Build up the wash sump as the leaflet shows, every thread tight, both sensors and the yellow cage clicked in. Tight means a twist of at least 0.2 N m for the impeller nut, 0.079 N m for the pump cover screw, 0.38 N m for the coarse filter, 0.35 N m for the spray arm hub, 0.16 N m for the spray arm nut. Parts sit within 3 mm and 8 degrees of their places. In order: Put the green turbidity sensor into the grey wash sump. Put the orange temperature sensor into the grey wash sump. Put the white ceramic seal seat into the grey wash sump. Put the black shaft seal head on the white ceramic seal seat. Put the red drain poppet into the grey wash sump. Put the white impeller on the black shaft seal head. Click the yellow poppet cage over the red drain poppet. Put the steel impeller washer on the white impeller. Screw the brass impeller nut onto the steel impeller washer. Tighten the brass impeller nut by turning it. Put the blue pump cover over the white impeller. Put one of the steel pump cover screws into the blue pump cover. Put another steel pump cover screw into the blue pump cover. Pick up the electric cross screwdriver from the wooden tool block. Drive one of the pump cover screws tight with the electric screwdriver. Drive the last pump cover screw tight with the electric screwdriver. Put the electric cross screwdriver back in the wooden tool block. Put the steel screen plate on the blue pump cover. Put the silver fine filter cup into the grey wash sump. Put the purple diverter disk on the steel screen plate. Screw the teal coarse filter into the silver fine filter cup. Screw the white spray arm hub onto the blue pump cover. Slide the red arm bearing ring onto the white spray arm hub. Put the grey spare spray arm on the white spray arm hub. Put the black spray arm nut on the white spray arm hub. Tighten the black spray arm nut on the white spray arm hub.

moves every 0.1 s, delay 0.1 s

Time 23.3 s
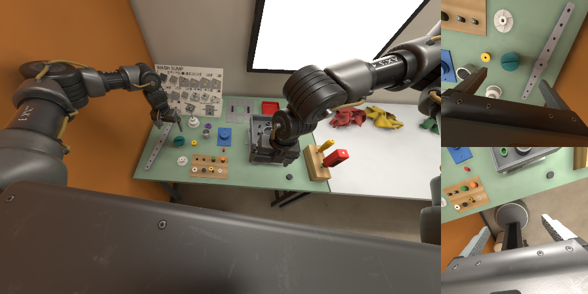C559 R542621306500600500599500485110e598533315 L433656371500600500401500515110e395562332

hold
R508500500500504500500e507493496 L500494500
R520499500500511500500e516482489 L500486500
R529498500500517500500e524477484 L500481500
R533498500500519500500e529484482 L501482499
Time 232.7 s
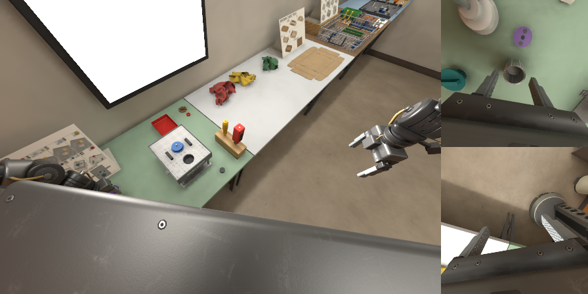C559 R621620308500600500479500402110e652533259 L374678287499600500571500571064e343557266

hold
hold
hold
hold
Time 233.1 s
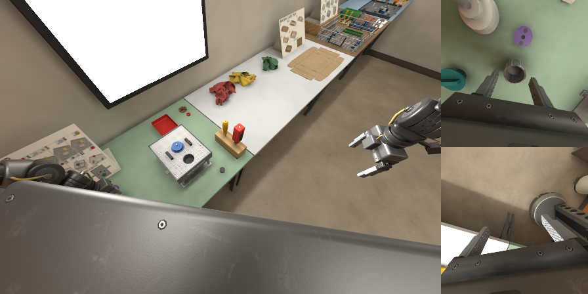C559 R621620308500600500479500402110e652533260 L374678287500600500571500571064e343557267

L501507500
L502513500
L501515500
L501512500
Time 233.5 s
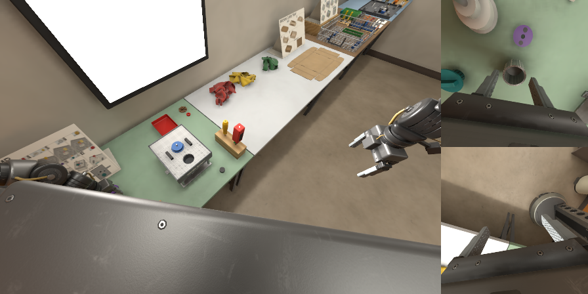C559 R621620308500600500479500402110e652533260 L374680287499600500571500571064e344558270

L500507500
L500502500500500499500
L500500499
hold
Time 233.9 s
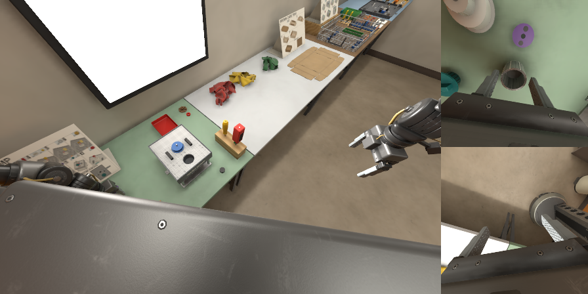C559 R621620308500600500479500402110e652533259 L375684287500600500571500571064e345560272

hold
L500500500500500500460
L500500500500500500460
L500500500500500500460
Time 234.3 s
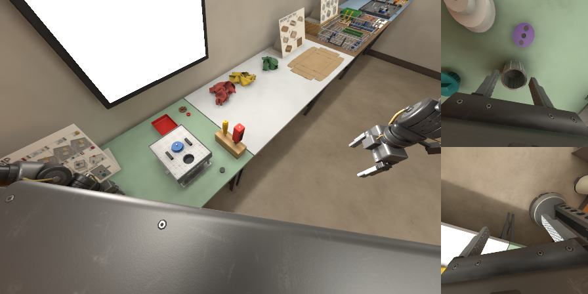C559 R621620308500600500479500402110e652533260 L375684287500600500571500571062e345560272

L500500500500500500460
L500500500500500500490
L500500500500500500490
L500500500500500500490
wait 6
L508488507e499498495
L516475515e498495494
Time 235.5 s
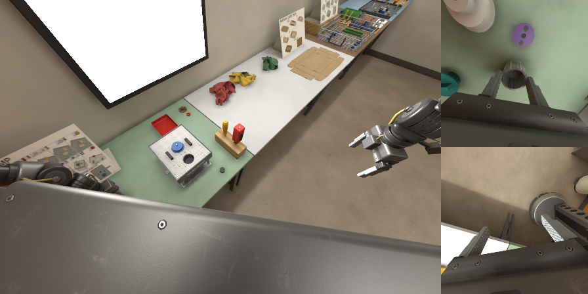C559 R621620308500600500479500402110e652533260 L375684287500600500571500571050e345560272

L523464522e500494500
L527459526e503495508
L530457528e504496514
L530457528
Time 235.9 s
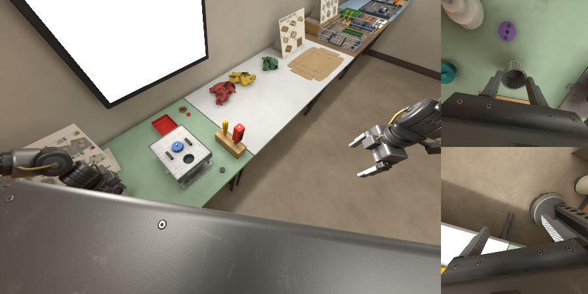C559 R622620308500600500479500402110e652533260 L383671295500600500571499571050e344558271

L530458528
L531458528
L537463526
L543468525e525492553
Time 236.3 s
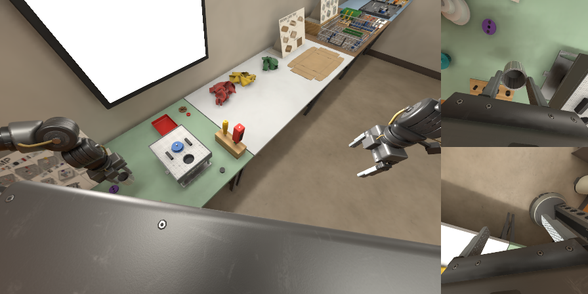C559 R622620308500600500479500402110e652533260 L395654306501600501571499571050e347556280

L550477522e533490561
L553484520e542486564
L556489517e548485563
L556490516e555481559
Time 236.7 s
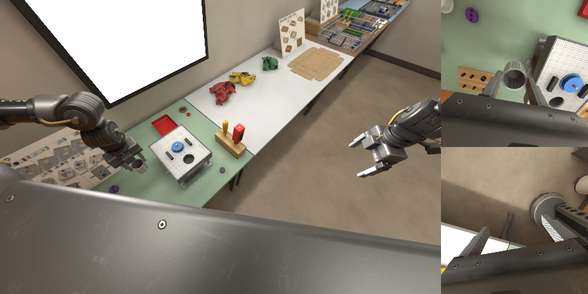C559 R621620308500600500479500402110e652533260 L415644315500600500571500571050e360553304

L556490516e558482552
L556490516
L556490516
L555492516
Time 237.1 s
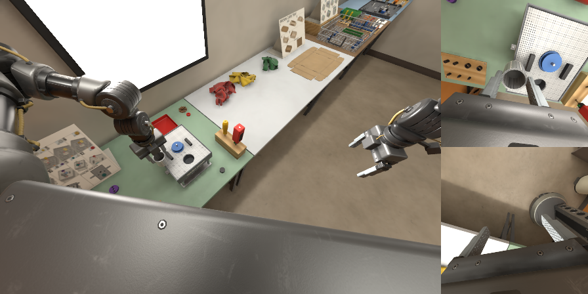C559 R621621308500600500479500402110e652533260 L437640322500600500571500571050e382546325

L551500515
L544510512500500500500
L527519507
L511522503
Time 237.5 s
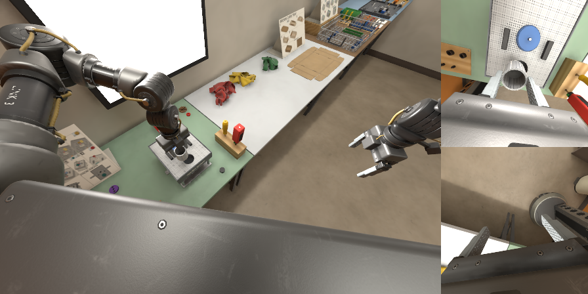C559 R621621308500600500479500402110e652533260 L458640328500600500571501571050e403546336

L501518500
L498509500e500505500
L498503500e501499500
L500501500
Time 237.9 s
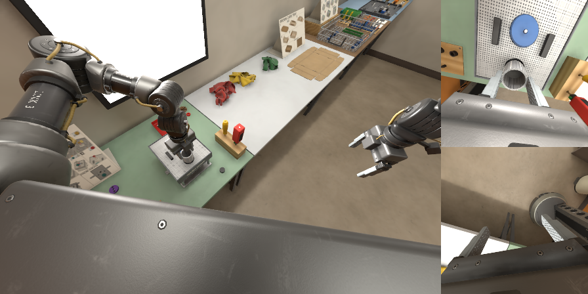C559 R621621308500600500479500402110e652533259 L461646329500600500571500571050e407552337

hold
hold
hold
hold
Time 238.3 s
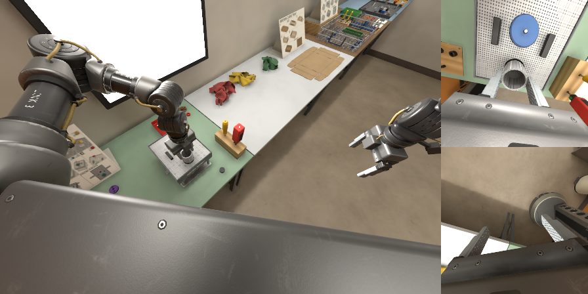C559 R621620308500600500479500402110e652533260 L461647329500600500571500571050e407551337

hold
hold
hold
L500502500
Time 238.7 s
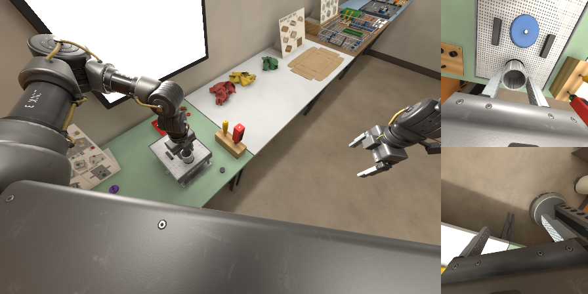C559 R621620308500600500479500402110e652533260 L461647329500600500571500571050e407551337

L499505500
L499507500
L499508500
L500508500
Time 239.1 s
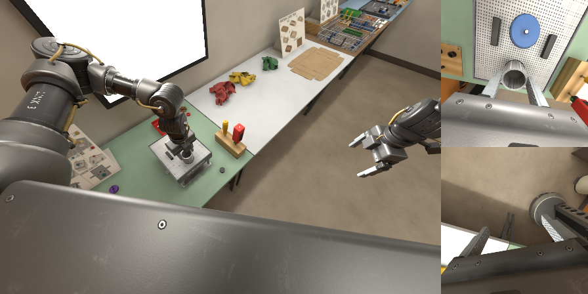C559 R621620308500600500479500402110e652533260 L461648329500600500571500571050e407553337

L500508500
L500513500
L500518500
L500519500
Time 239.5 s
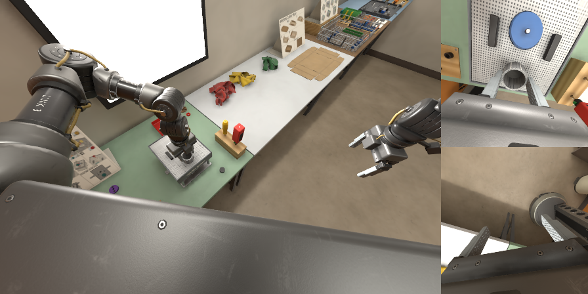C559 R621620308500600500479500402110e652533260 L461654329500600500571500571050e407556337

L499516500
L499510500
hold
hold
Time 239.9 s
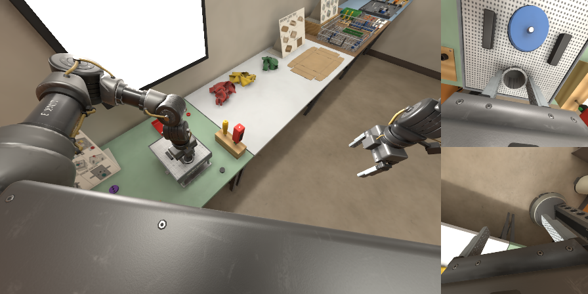C559 R621620308500600500479500402110e652533259 L461659329500600500571500571050e408561337

hold
hold
L500501500500500500510
L500501500500500500507
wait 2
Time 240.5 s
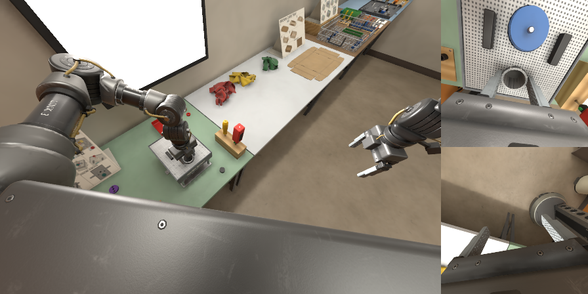C559 R621620308500600500479500402110e652533260 L461659329500600500571500571060e408561337

hold
hold
L500496500
L500490500
L491485497
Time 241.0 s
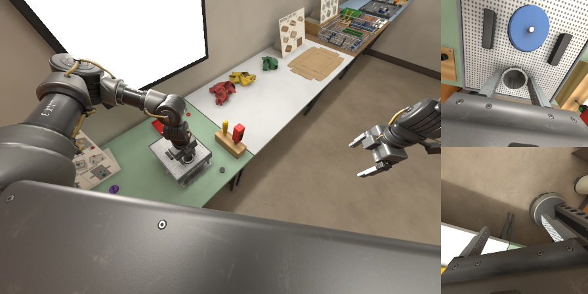C559 R621620308500600500479500402110e652533260 L461659329500600500571500571057e408561337

L475483492
L460483489
L450484487e452482479
L446485486e446483473
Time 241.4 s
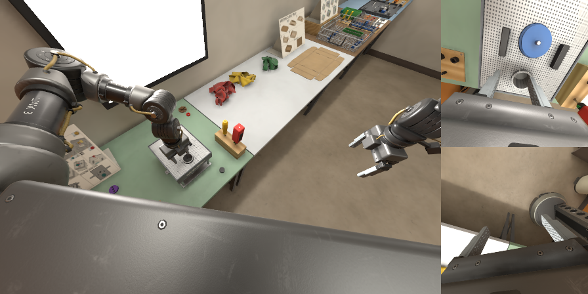C559 R621621308500600500479500402110e652533259 L454653327500600500571500571057e398556334

L446486485
L446491485
L446499485
L446511485
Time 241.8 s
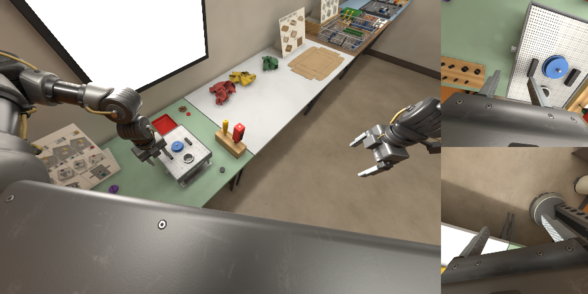C559 R622620308500600500479500402110e652533259 L430646321500600500571499571057e376550320

L448520486
L450526487e465510454
L451528487e472508456
L452528487
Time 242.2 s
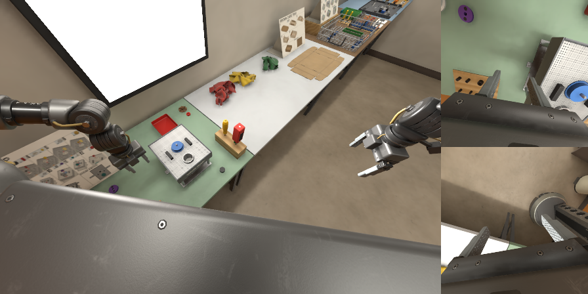C559 R622620308500600500479500402110e653533259 L409653315500600500571500571057e358554301

L452528486
L452528486
L452528487
L451528487
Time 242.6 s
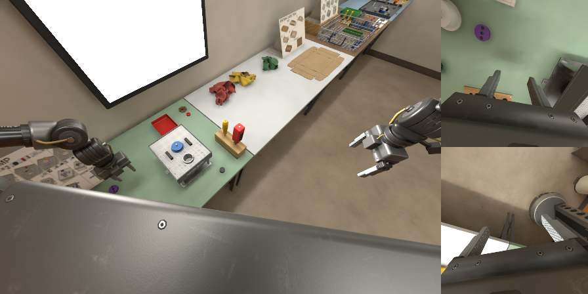C559 R621620308500600500479500402110e652533260 L389665310500600500571500571057e348557284

L451528487
L453528487
L456526489
L465525491
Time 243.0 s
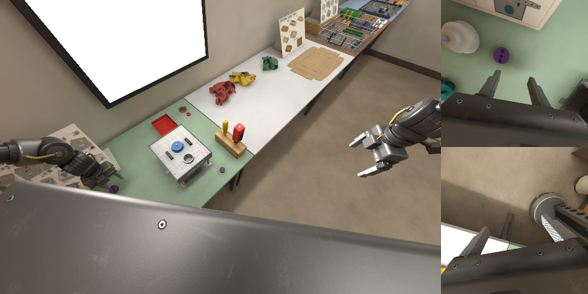C559 R622620308500600500479500402110e652533259 L369677304500600500571500571057e345558275

L481524495
L494519498
L500511500
L501504500
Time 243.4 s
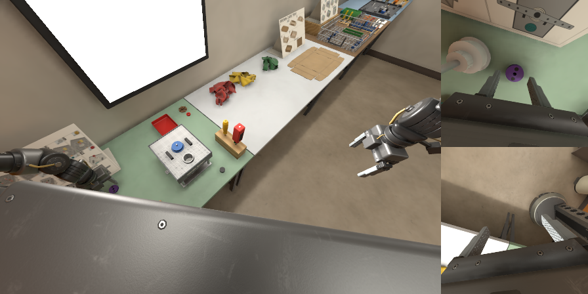C559 R622620308500600500479500402110e653533260 L360686302500600500571500571057e346561276

hold
L500500500
hold
hold
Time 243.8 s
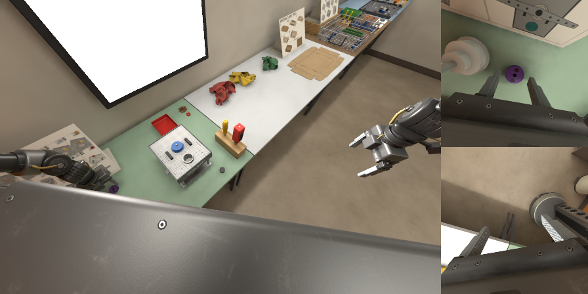C559 R621620308500600500479500402110e652533260 L360688302500600500571500571057e346562277

hold
L502507499
L503513499e503511503
L502515499
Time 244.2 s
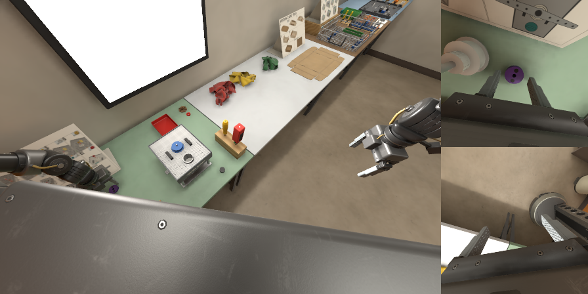C559 R621620308500600500479500402110e652533259 L360689302500600500571500571057e347563278

L500513498
L500507500
hold
L500500500
